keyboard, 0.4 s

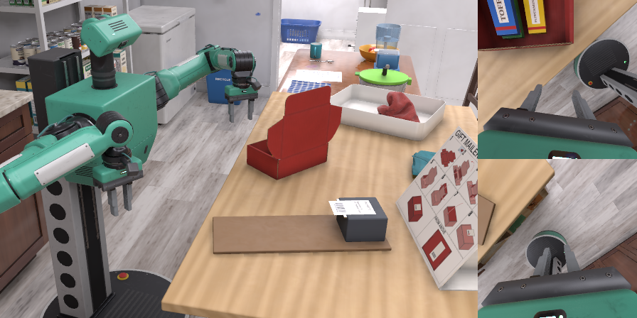R -281 675 1154, 0 100 0, -71 0 -70, 28. L 16 697 1850, 0 100 -1, -91 0 -41, 62. Base. Camera 838, 1 42 91, 100 -1 0

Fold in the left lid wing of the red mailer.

B -15 124 -7.5
